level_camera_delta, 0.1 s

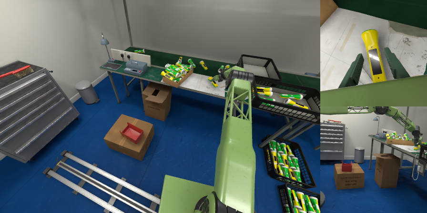R 610 804 1169, -15 76 64, 97 0 23, 57. Base. Camera 1597, 0 73 69, 100 0 0

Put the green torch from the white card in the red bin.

R500515503500500500501 B500500500
